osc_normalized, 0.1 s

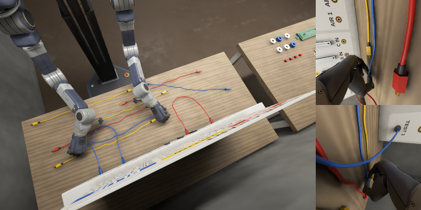R 560 -277 11, -6 -77 -64, 100 -1 -7, 2, tips 19 35 107, 18 59 108, 6 43 69, -10 40 61, -21 39 55. L 577 270 11, 19 74 -64, -95 31 7, 3, tips 19 -33 107, 19 -57 108, 7 -44 68, -9 -40 60, -21 -39 54. Base. Camera 718 65 868, -24 20 -95, 39 92 9

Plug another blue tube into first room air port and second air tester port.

[-0.126, 0.009, 0.067, 0.002, -0.001, 0.060, 1.00, 0.000, 0.004, -0.006, 0.001, -0.009, -0.003, 0.000, 0.000, -0.006, 0.000, 0.000, 0.000, -0.004, 0.000, -0.009, -0.129, -0.014, 0.068, -0.001, 0.001, -0.046, 1.00, -0.002, 0.010, 0.010, -0.004, -0.013, 0.016, 0.000, 0.000, 0.000, 0.000, -0.003, -0.008, 0.000, 0.000, 0.000, 0.000, 0.000, 0.000]
